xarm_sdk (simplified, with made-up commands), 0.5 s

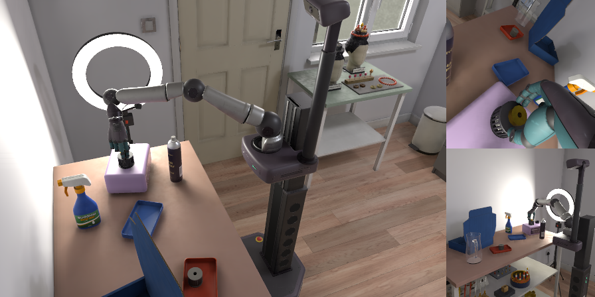R 665 -165 1176, 0 0 -100, 8 100 0, 49, tips 15 15 124, 23 79 125, 6 79 126, -10 40 66, -21 39 59. Base. Camera 736 1144 2120, -30 -75 -59, -93 36 2
arm.set_servo_cartesian([664.9, -164.7, 1175.6, -179.9, 0.1, 175.5])
arm.set_gripper_position(432)
arm.move_thumb(15.3, 15.1, 124.3)
arm.move_index(23.5, 78.7, 125.4)
arm.move_middle(6.2, 79.0, 125.7)
arm.move_ring(-9.8, 40.4, 65.8)
arm.move_little(-21.3, 38.9, 59.3)
base.move(0.0, 0.0, 0.0)

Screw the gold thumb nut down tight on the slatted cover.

arm.set_servo_cartesian([665.9, -164.2, 1174.7, -180.0, -0.1, 174.6])
arm.set_gripper_position(340)
arm.move_thumb(15.3, 20.1, 124.3)
arm.move_index(23.5, 73.7, 125.4)
arm.move_middle(6.2, 73.0, 125.7)
arm.move_little(-21.1, 39.0, 59.3)
base.move(0.1, -0.1, 0.0)
